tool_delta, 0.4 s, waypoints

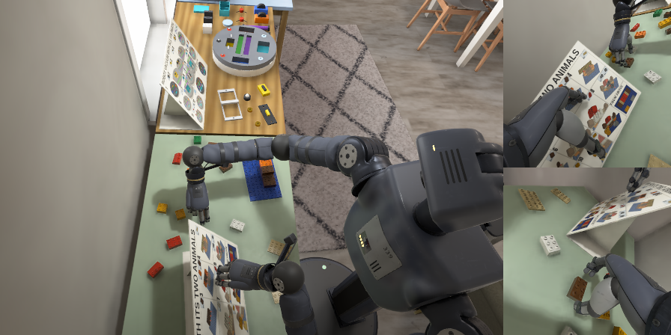R -90 1112 539, 0 100 0, 17 0 -99, 59, tips 15 9 124, 24 83 125, 7 84 125, -10 40 66, -22 39 59. L 48 957 260, 0 100 0, 94 0 -34, 96, tips 15 12 123, 21 -106 124, 4 -106 125, -13 -107 122, -28 -104 102. Base. Camera 1159, 6 83 55, 100 -8 0

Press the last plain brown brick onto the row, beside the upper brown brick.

R500500523500500502495t500504500i500496500m500496500r500500500l500500500 L500500501 B500500499
